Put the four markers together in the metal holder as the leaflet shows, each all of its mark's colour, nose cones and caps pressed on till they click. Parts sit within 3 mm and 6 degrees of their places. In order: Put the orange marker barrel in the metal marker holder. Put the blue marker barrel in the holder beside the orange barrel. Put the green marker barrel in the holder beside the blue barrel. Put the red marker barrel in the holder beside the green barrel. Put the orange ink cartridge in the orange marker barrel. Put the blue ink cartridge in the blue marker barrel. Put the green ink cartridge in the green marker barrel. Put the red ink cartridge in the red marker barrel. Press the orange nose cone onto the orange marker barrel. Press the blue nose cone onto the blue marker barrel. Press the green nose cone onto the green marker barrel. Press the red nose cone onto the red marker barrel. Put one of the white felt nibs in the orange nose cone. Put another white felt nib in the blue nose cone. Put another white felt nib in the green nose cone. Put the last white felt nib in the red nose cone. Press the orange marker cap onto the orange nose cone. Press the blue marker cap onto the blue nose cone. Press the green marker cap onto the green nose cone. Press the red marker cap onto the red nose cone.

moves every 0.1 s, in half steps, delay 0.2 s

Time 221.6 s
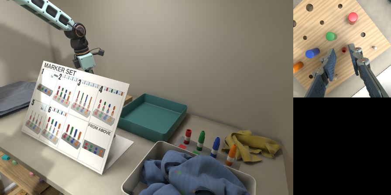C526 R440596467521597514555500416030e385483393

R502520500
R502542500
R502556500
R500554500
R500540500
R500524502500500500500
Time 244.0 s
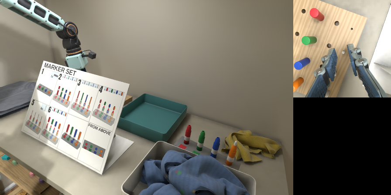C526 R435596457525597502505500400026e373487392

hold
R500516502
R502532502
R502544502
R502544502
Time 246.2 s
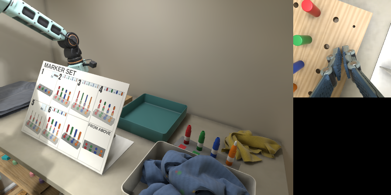C526 R435604457525597502506500400006e374489394

R552438471500494500500
R580456456500492500500e534458484
R593468450500492500500
R593476448500492500500
R595480448500492500500
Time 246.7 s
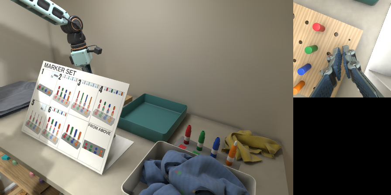C526 R445588452525597503509501400006e379479389

R594482446500492498500
R592484446500492498500
R592486446500492500500
R594486446500492500500
R594486446500490498500e560490486
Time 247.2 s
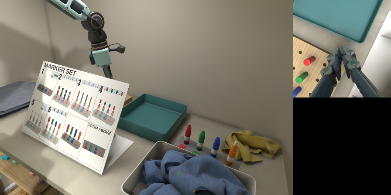C526 R471583437525597505517501402006e395471385

R594486446500490498500e560494486
R592488446500492500500e564494485
R592488444500492500500
R594490444500492498500
R596490443500492498500
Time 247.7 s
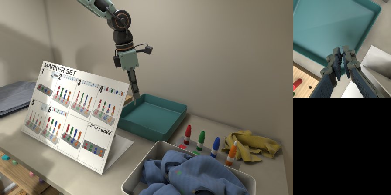C526 R499579420524597507526501404006e416467380

R594490442500492500500
R592490442502492500500
R593492440502492498500
R592492442500490498500e567520477
R591494440500490500500e567524477
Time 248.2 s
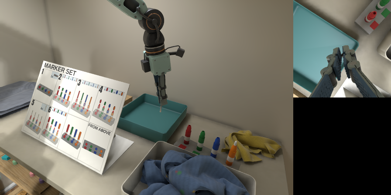C526 R525576404524597509534500406006e436469373

R589496440502492500500
R589496438502492498500
R591496436500492498500
R581500440500492500500
R572504443502492498500
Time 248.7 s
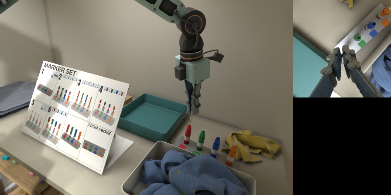C526 R550575387523597511542500409006e455477365

R555508454502492498500
R535510470
R518510485
R505504495
hold
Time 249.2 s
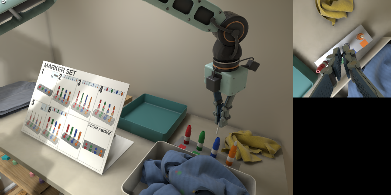C526 R565577375522597512547501412006e466484357

hold
hold
R500502500
R502506500502500502500
R502510500
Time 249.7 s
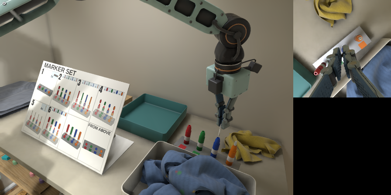C526 R565577375522597512547500412006e466484357

R502512500
R500510500
R500510500
R500510500
R500512500
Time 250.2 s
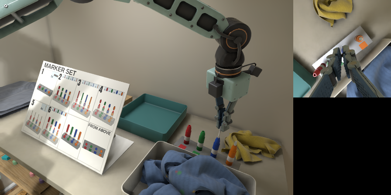C526 R566580375522597513547502412006e467485357

R500510500
R500510500
R500510500
R500512500
R500510500
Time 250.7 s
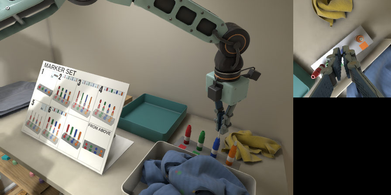C526 R566583375522597513547502412006e467487357

R500510500
R500510500
R500510500
R500510500
R500510498
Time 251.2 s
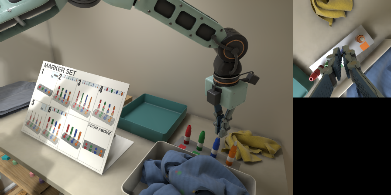C526 R566586375522597513547502412006e468488357

R500508498
hold
hold
hold
R502500500500500500520
hold
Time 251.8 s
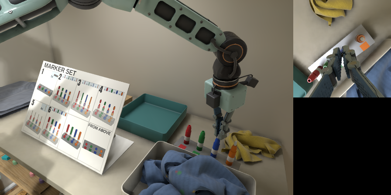C526 R565587374522597513547502412006e468488357

R500500500
hold
hold
hold
R500494500
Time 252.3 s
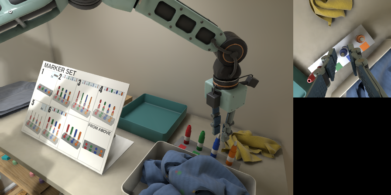C526 R566587374522597513547502412026e468488357

R500484500
R500464500e492490501
R498444500e488482500
R481444517500502500500e475470508
R452462542500506500500e456460528
R430484565500506500500e442460540
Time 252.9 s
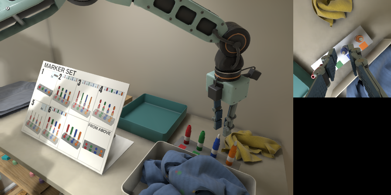C526 R565578375522597513547502412026e465484358

R421496570500508502500
R418502567498508502500
R418506565498508500500
R415510563498508500500
R414510557500508502500
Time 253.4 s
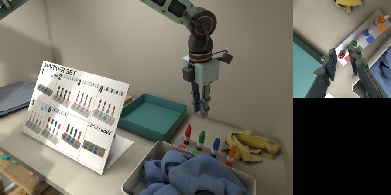C526 R545575392523597512541502409026e448474368

R412510555500506502500
R412510555498506500500e434486531
R410512556498508500500e433492534
R410514554498508502500e436494527
R409514552500508502500e437496523
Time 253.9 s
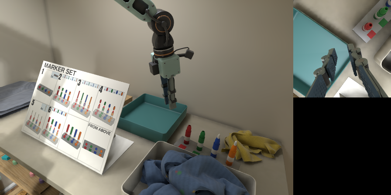C526 R522578408524597510534501406026e430469376

R412512553500508500500
R410514554498508500500
R409514552498506502500
R411514549500506502500
R411514549500508500500
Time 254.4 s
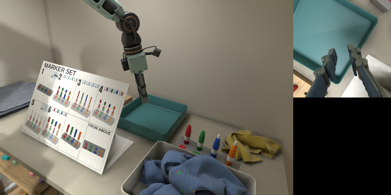C526 R497581423524597508527501404026e412468382

R409516552498508500500
R409516552498506500500e435520521
R409516552500506500500e434522519
R407516552500508500500
R409516550500508502500
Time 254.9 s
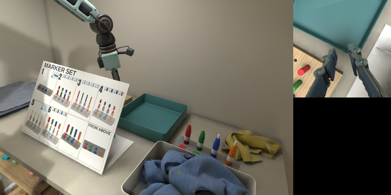C526 R472585437525597506521501402026e394472386

R411518549498508502500
R411516549498508500500
R411518549500506500500
R411518549500506500500
R411518549500508500500e451542510
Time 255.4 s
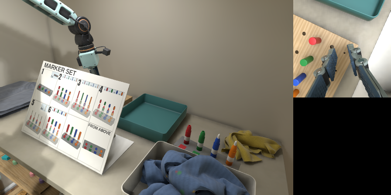C526 R447590451525597504513500401026e379480390

R415518549500508500500e455542510
R426516541500506502500e467536510
R442516532500504502500
R461514523
R480508512
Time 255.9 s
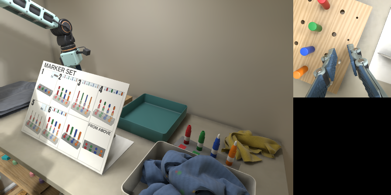C526 R425595463525597502506500400026e368490392

R492502503
hold
hold
hold
R502516502
